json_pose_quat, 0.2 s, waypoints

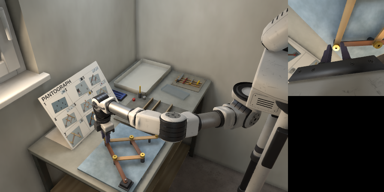R 794 238 62, 0 0 -100, -91 42 0, 28. Camera 227 890 928, 39 -71 -59, -87 -48 1
{"arm": {"position": [0.794, 0.238, 0.062], "rotation": [0.001, 0.536, -0.844, -0.002], "gripper": 0.028}}

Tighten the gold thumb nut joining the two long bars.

{"arm": {"position": [0.793, 0.239, 0.062], "rotation": [0.001, 0.731, -0.683, -0.002]}}
